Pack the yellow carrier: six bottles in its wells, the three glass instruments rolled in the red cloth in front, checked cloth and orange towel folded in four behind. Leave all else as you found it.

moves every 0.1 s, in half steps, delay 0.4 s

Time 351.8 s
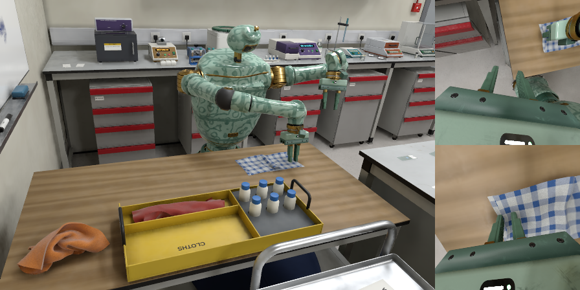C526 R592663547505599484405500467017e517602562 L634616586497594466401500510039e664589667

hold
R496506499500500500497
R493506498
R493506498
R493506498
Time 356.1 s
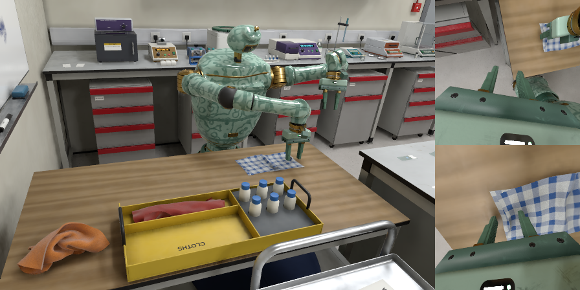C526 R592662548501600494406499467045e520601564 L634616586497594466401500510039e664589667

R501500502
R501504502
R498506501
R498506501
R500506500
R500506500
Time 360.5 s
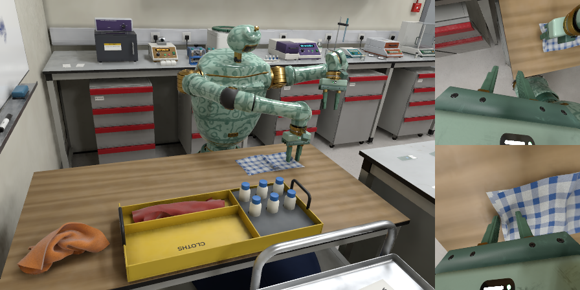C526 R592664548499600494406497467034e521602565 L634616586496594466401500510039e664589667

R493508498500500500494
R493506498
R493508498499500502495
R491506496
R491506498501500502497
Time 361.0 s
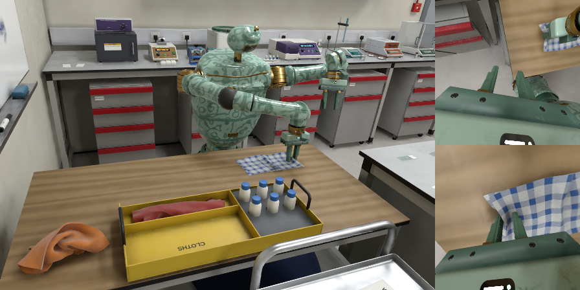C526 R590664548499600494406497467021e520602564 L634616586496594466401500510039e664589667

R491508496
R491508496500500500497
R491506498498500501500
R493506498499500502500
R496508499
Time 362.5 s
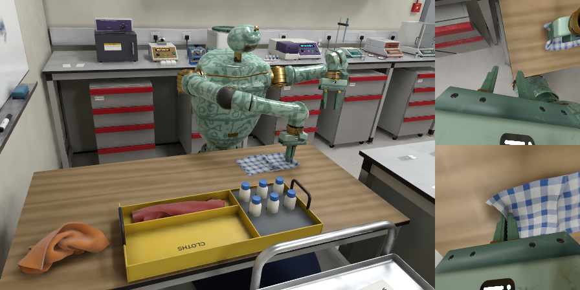C526 R588664547497600493406495467003e518601563 L634616586496594466401500510039e664589667

R486468495502502493500
R482460496502500493500
R478458493503500489500
R475462492505500486500
R471466491506500484500
R469470492506500484500
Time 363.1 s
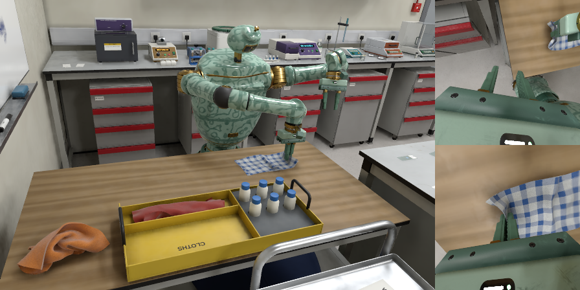C526 R586659546500600494405498468003e514599561 L634616586496594466401500510039e664590667

R466472490508500481500
R466476488508500481500
R464482489507500480500
R462488489507500478500
R460492488508500477500
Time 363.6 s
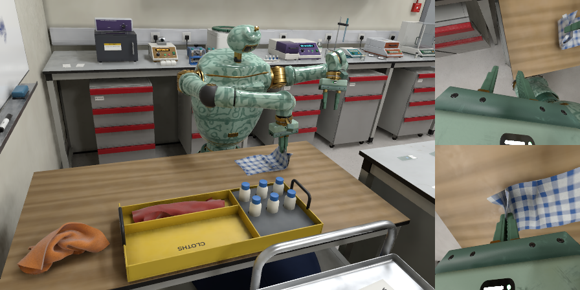C526 R579650544513599498406512468003e500596554 L634616586496594466401500510039e664589667

R460494488508500477500
R462496487508500477500
R462500487508500477500
R462508489508500475500
R464514489508500475500
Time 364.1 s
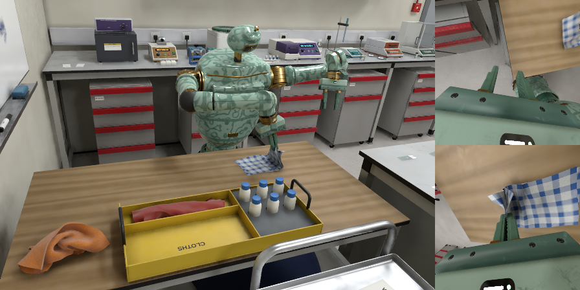C526 R569647540532594505411532469003e481601549 L634616586496594466401500510039e664589667

R464516489508500477500
R464516489508500477500
R466518490508500477500
R468522490507500480500
R468526490506500482500
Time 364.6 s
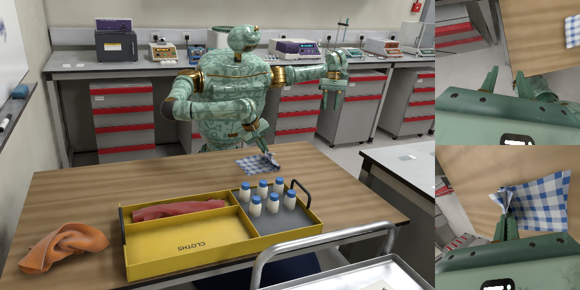C526 R559648537552585512420553472003e462611550 L634616586496594466401500510039e664589667

R471528491506500484500
R475524492505500486500
R480520495504500491500
R484514496502500493500
R489510497501500496500
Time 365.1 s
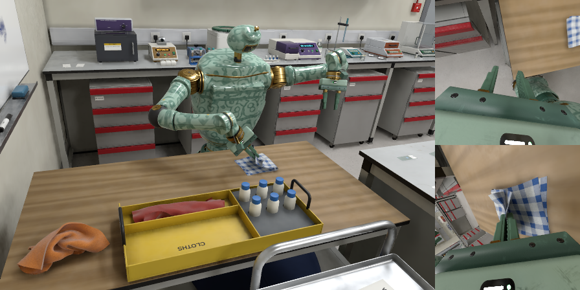C526 R550654534567573517431569476003e448621555 L634616586496594466401500510039e664589667

R494506500
hold
R501498502
hold
hold
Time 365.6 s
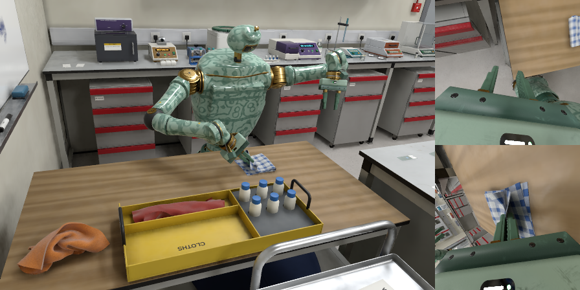C526 R546659532572567519436574478003e443626558 L634616586496594466401500510039e664589667

hold
R496500499501498498500
R491500498
R491500498
R496498499499500498500
hold
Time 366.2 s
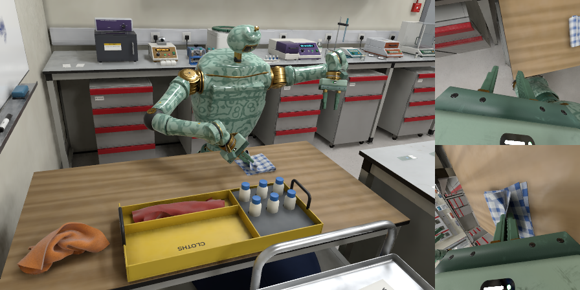C526 R546659532571567519436574478003e443626558 L634616586497594466401500510039e664589667

hold
R501500502500500500511
hold
hold
hold
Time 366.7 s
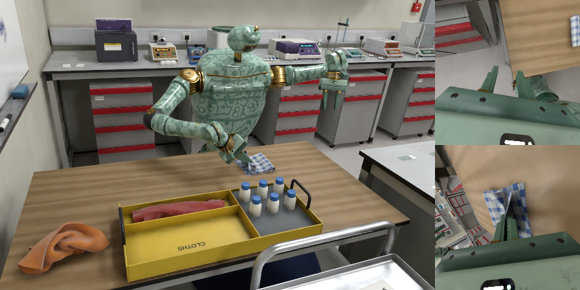C526 R545659532572566520438575478003e442626559 L634616586496594466401500510039e664589667

hold
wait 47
R484498496
R468496490
R452494484499500502500
R448488483498500507506
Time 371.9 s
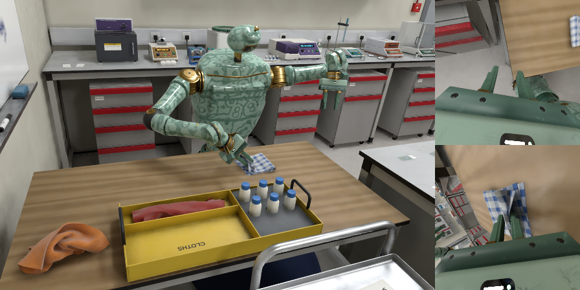C526 R545659532572566520437575478014e442626559 L634616586496594466401500510039e664589667

R455474487494500518500
R469462492491500527504
R494464500485502529500
R514474507480504528504
R525482510478504526500
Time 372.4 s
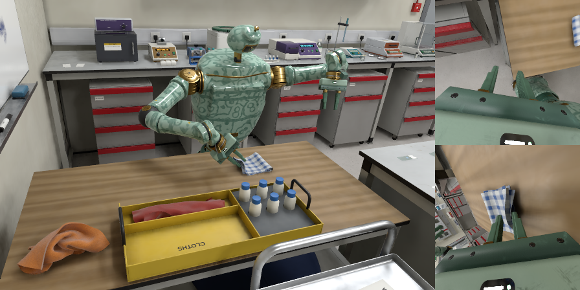C526 R535657528570569519435572478020e437624560 L634616586496594466401500510039e664589667

R529482509476504527504
R529482509477504524500
R527482509477506524505
R527482509477506524500
R527480509478504526504
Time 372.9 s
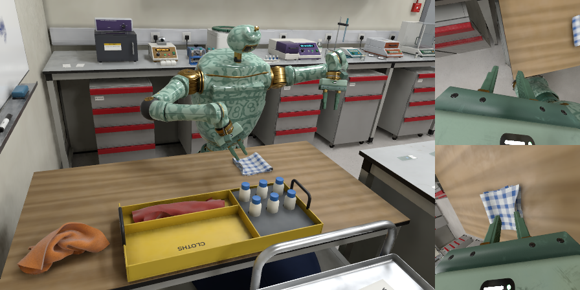C526 R536650529551586505419549470032e441613556 L634616586497594466401500510039e664589667

R527480509478504526500
R527480509477504524504
R530480511477504524500
R534480512479504524500
R543488516485504514500
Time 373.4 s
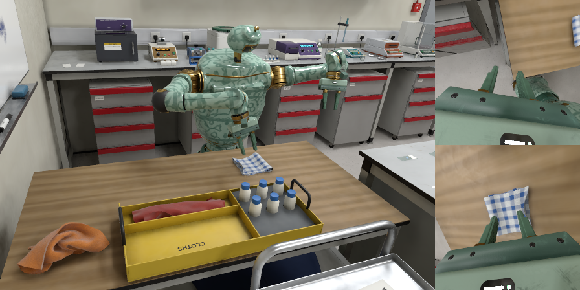C526 R543646531529594484409522466041e454603551 L634616586497594466401500510039e664589667

R553498519491502504504
R550504518496500499500
R541502514
R530502513498500499500
R521500509
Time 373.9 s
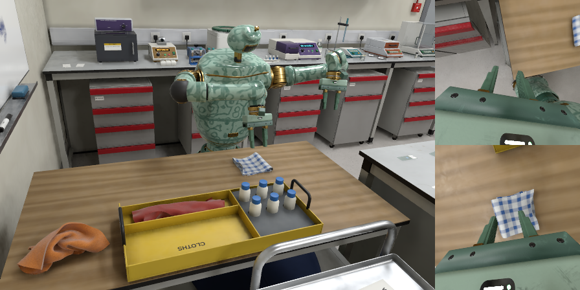C526 R553642534511594467405500467049e472592550 L634616586497594466401500510039e664589667

R512500505
hold
hold
hold
hold
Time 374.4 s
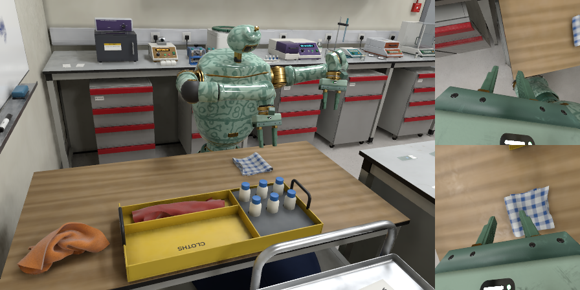C526 R562643537512593465405499467049e482591550 L634616586497594466401500510039e664589667

R498510501
R496524501499500502497
R496538501497500505500
R497544503
R497546505499498504500
R497546503499498504500
R499540502499500502500
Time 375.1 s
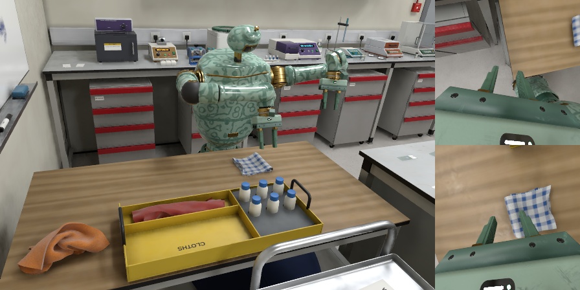C526 R562645537511593464405499467046e483593550 L634616586496594466401500510039e664589667

R499532502
R499524502
R501516502
hold
hold
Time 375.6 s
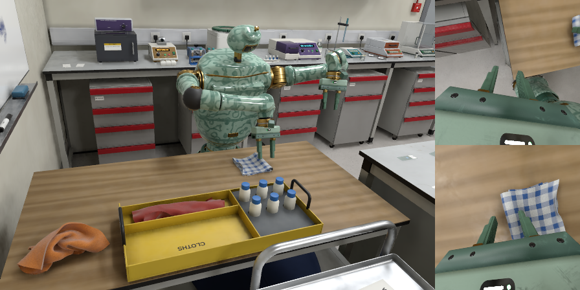C526 R561657538508593463406495467046e484599550 L634616586496594466401500510039e664589667

R498498501
hold
hold
hold
R500500500
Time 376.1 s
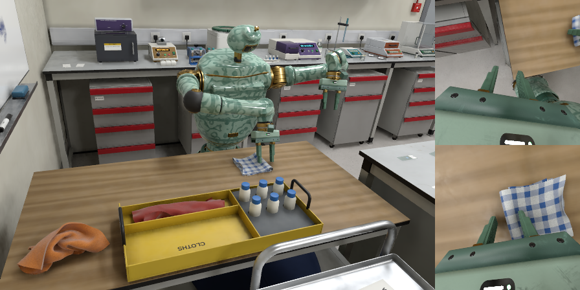C526 R562661538508593463406495467046e485601550 L634616586496594466401500510039e664589667

R499504498
R499506498
R499506498
R499506498
R499506498
R499506498
R501506498
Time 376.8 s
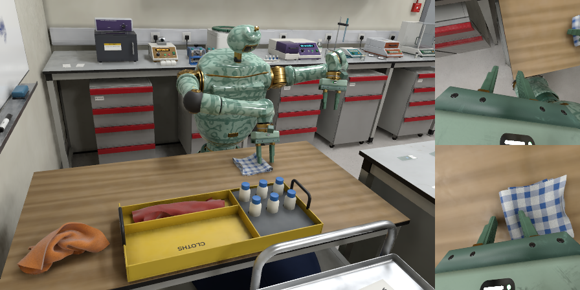C526 R562662537508593463406495467046e485601550 L634616586496594466401500510039e664589667

R501508498
hold
hold
hold
R498506499500500500493
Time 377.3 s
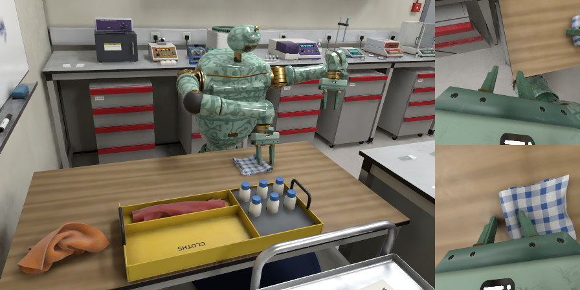C526 R562663537508593463406495467046e485602550 L634616586497594466401500510039e664589667

R496506499
R496506499500500500494
R493506498
R493508498500500500494
R491506496
R493508498502500499494
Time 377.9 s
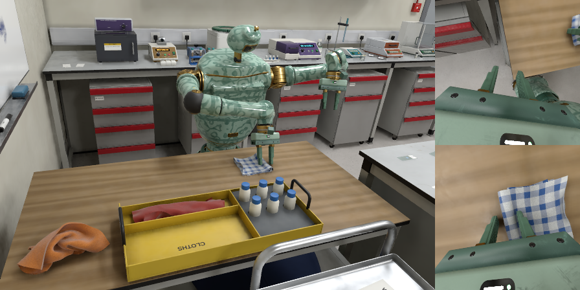C526 R561663537507592463406494467039e485602550 L634616586496594466401500510039e664589667

R493508498
R493508498501500502494
R491506498
R493508498501500502494
R491508498
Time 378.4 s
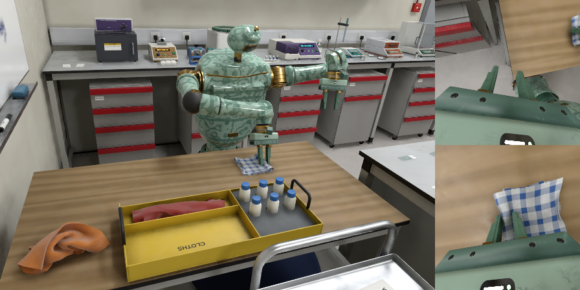C526 R560663536507592462406494467022e484602549 L634616586496594466401500510039e664589667

R491508498501500502496
R491508498
R491508498501500502497
R489508497
R491508498501500502500
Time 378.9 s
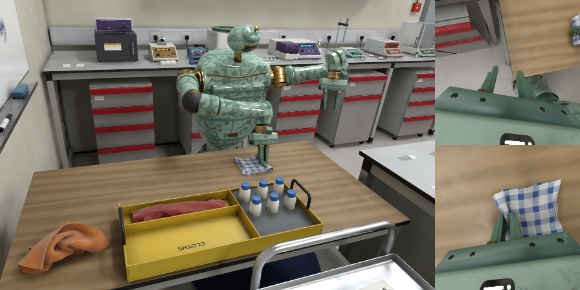C526 R559663536506592462406493467011e483602549 L634616586496594466401500510039e664589667

hold
R496508501501500502497
hold
hold
R498510501502502501504
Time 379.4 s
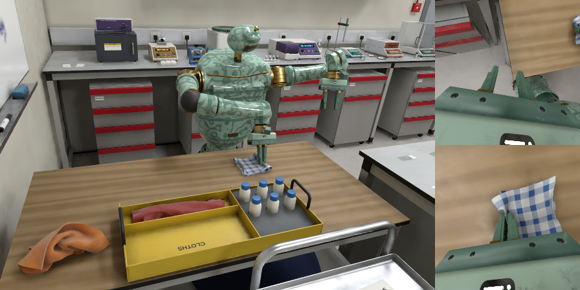C526 R557663535506592462406492467004e482601549 L634616586496594466401500510039e664589667

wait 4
R491494498
R484478496502500499500
R478458493501500498500
R473444493501500496500
R471440493501500496500
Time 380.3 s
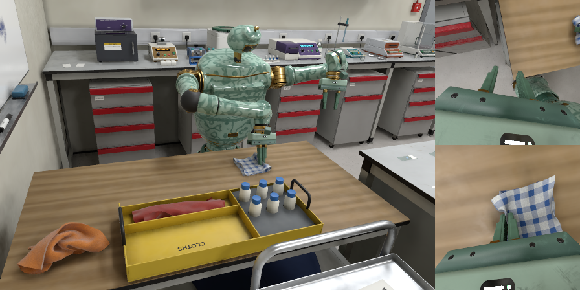C526 R557663535505592462406492467004e482601549 L634616586497594466401500510039e664589667

R471442491503500497500
R468444490503500497500
R466446488501500496500
R464446489501500496500
R466446490503500495500
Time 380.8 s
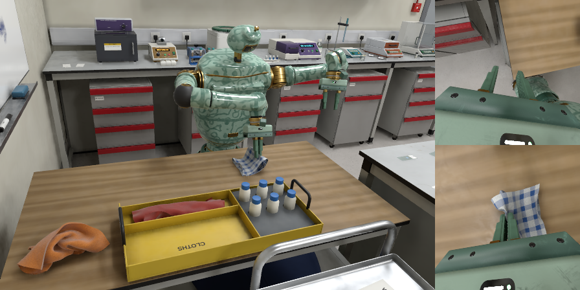C526 R551652533507592463406494467004e474595549 L634616586496594466401500510039e664589667

R473442491503500495500
R478440493501500496500
R484436494501500496500
R491438496501500496500
R495444497503500495500
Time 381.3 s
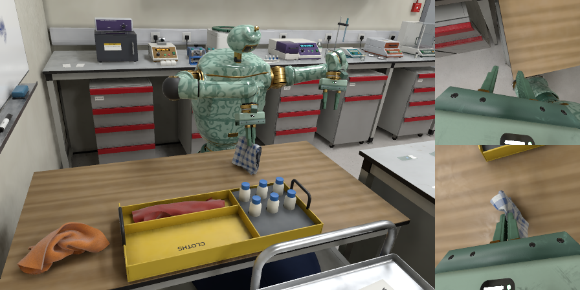C526 R543637530511593465406499467004e463589551 L634616586496594466401500510039e664589667

R498454499501500496500
R498466499
R498476499501500498500
hold
R500496500
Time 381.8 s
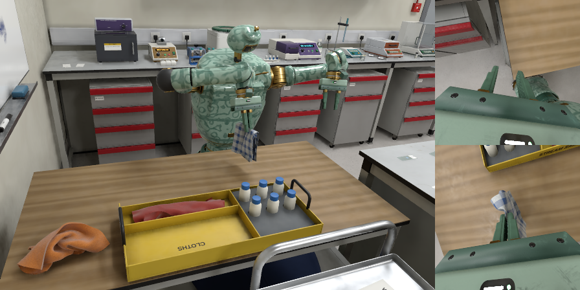C526 R539622528515593466406503467004e458582553 L634616586496594466401500510039e664589667

hold
hold
hold
hold
hold
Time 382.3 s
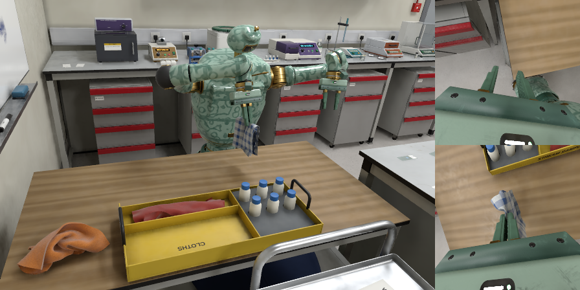C526 R539616528517593467406505467004e458580554 L634616586497594466401500510039e664589667

hold
hold
hold
hold
hold
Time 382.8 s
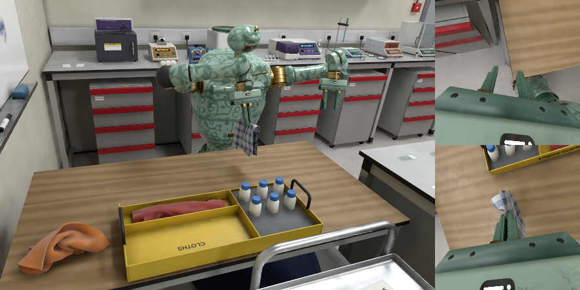C526 R539617528517593467406505467004e458580554 L634616586496594466401500510039e664589667

hold
hold
hold
hold
hold
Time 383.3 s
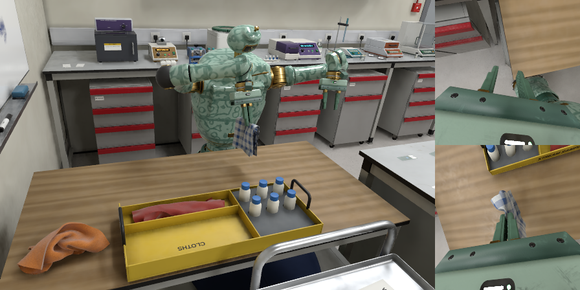C526 R539617528517593467406505467004e458580554 L634616586496594466401500510039e664589667

hold
hold
hold
hold
hold
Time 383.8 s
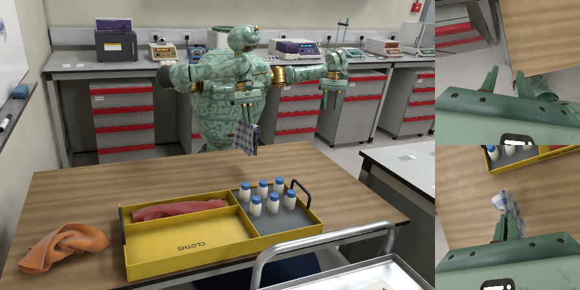C526 R539617528517593467406505467004e458580554 L634616586496594466401500510039e664589667

hold
hold
B501499500
B502496500
B504493500
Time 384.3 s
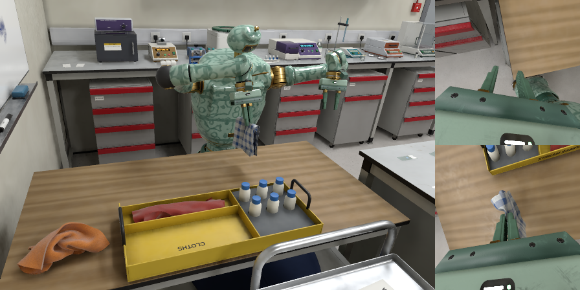C526 R539617528517593467406505467004e458580554 L634616586496594466401500510039e664589667

B507489500
B510485500
B512480500
B514477500
B516474500
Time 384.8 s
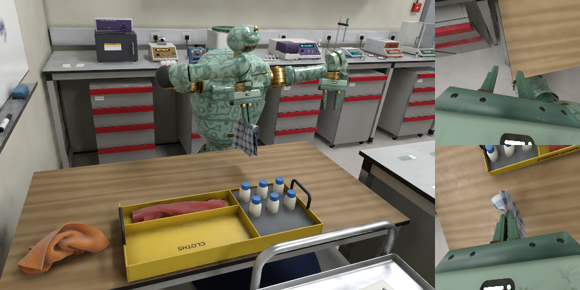C526 R538617527517593467406505467004e457580553 L633616585496594466401500510039e663589666

B518472500
B520469500
B521467500
B522465500
B522464499
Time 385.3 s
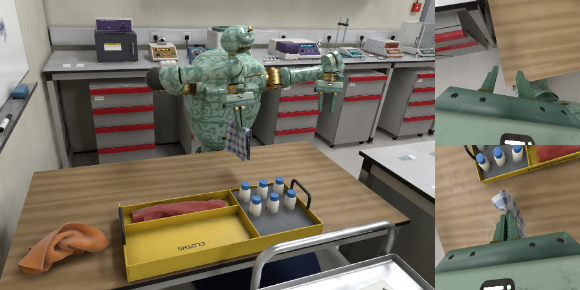C526 R530616517517593467406505467004e449580543 L625616575496594466401500510039e655589656

B523463499
B523463500
B523463500
B523463500
B523464500
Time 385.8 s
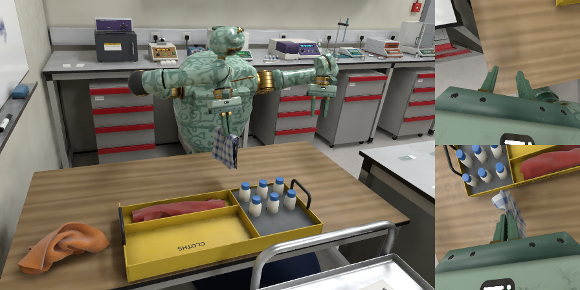C526 R517617501517593467406505467004e436580527 L612616558496594466401500510039e642589640

B522466500
B520468500
B519470500
B517472500
B515475500
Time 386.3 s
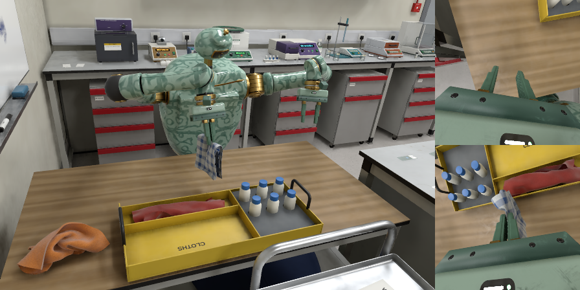C526 R502617483517593467406505467004e421580509 L597616540496594466401500510039e627589622

B513478500
B512482500
B509486500
B506490499
B504494499
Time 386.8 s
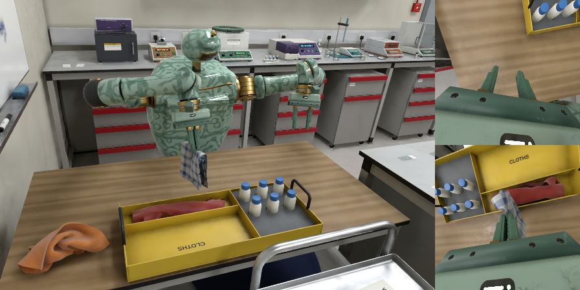C526 R490617468517593467406505467004e410580494 L586616526497594466401500510039e616589607

hold
hold
hold
hold
hold
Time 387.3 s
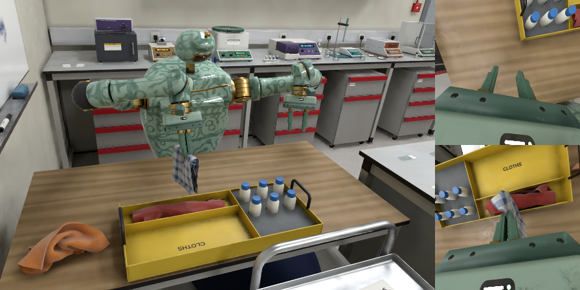C526 R485617462517593467406505467004e404580488 L580616520496594466401500511039e611589601

hold
hold
hold
R494498483
R490496463499500502500
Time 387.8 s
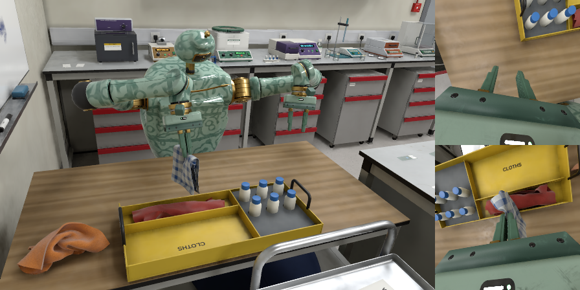C526 R485617462517593467406505467004e404580488 L581616519496594466401500511039e611589601

R485496444
R483494434497500503500
R479496429497500503500
R479496429497498503500
R477498429497498503500
